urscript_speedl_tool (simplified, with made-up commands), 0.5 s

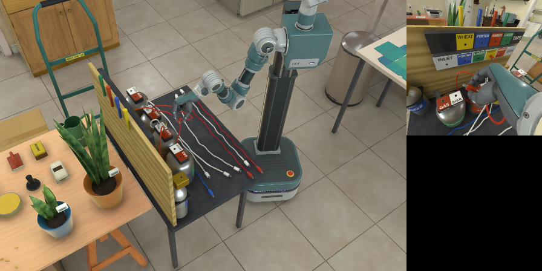R -92 1301 1171, -18 85 -49, -98 -12 16, 12, tips 15 34 124, 24 59 125, 7 61 125, -10 43 56, -22 42 51. Base. Camera 2334, 1 77 64, 100 -1 0

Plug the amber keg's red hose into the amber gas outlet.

speedl(in_tool([-0.094, 0.209, -0.076, -0.26, 0.04, 0.61]), a=5)
rq_move(255)
set_thumb([0.000, 0.000, 0.000])
set_index([0.000, 0.000, 0.000])
set_middle([0.000, 0.000, 0.000])
set_ring([0.000, 0.000, 0.000])
set_little([0.000, 0.000, 0.000])
set_base([0.000, 0.000, 0.000])
